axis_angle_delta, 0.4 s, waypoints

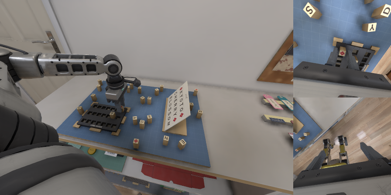R 290 -170 264, 0 0 -100, 0 -100 0, 110. L 339 379 52, 0 0 -100, -91 -42 0, 30. Base. Head 37 40. Camera 108 51 433, 61 46 -65, 60 -80 0

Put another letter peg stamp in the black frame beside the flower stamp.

right position: 0.0 0.0 0.0
left position: 1.2 -0.3 3.2; rotation: -0.12 -0.14 0.98 0.3
base: 0.0 0.0 0.0
